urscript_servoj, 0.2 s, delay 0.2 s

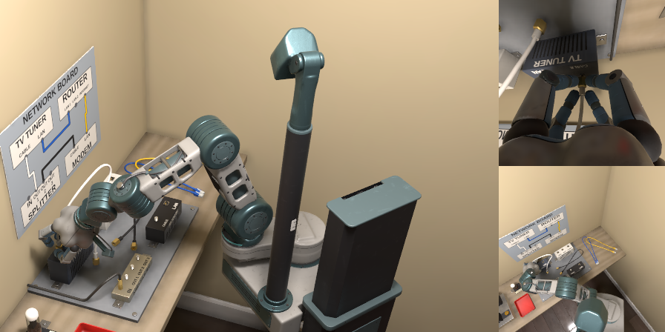R joints -72 -16 15 108 38 31 -12, 303 579 121, 53 28 -80, 17 89 42, 23, tips 0 -21 157, 22 0 157, 0 21 157, -19 0 156. Torso joints 551. Base. Camera -910 912 1312, 64 -47 -61, -55 -83 7
servoj([-1.2629, -0.2814, 0.2618, 1.8790, 0.6555, 0.5472, -0.2085])
rq_move(219)
set_thumb([0.000, -0.021, 0.157])
set_index([0.022, 0.000, 0.157])
set_middle([0.000, 0.021, 0.157])
set_ring([-0.019, 0.000, 0.156])
set_torso([0.551])
set_base([0.000, 0.000, 0.0000])

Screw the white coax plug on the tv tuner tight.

servoj([-0.9023, -0.3562, 0.0781, 2.0826, -0.0059, 0.3517, -0.7918])
rq_move(215)
set_thumb([0.000, -0.022, 0.157])
set_index([0.023, 0.000, 0.157])
set_middle([0.000, 0.022, 0.158])
set_ring([-0.021, 0.000, 0.157])
set_base([0.000, 0.000, 0.0006])
